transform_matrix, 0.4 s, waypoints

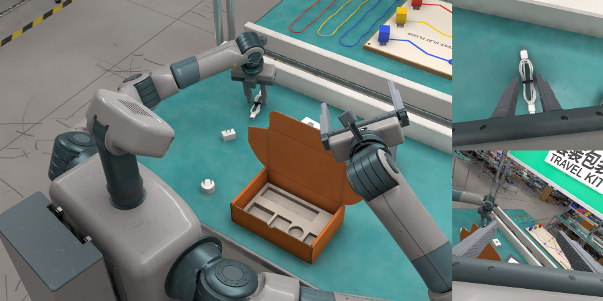R 530 -153 485, 72 67 -19, 69 -63 37, 128. L 765 382 27, 22 13 -97, 52 -86 0, 37. Base. Camera -292 -707 1317, 45 54 -71, 73 -68 -5
right matrix: -0.125 0.687 0.716 0.530 0.394 -0.628 0.671 -0.153 0.911 0.366 -0.192 0.485; gripper: 0.128
left matrix: 0.827 0.516 0.224 0.765 0.499 -0.857 0.131 0.382 0.259 0.003 -0.966 0.027; gripper: 0.037
base: 0.000 0.000 0.000

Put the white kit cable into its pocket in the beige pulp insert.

right matrix: -0.126 0.686 0.716 0.531 0.394 -0.628 0.671 -0.153 0.910 0.367 -0.191 0.485
left matrix: 0.827 0.516 0.224 0.763 0.499 -0.857 0.131 0.381 0.260 0.003 -0.966 0.039; gripper: 0.026
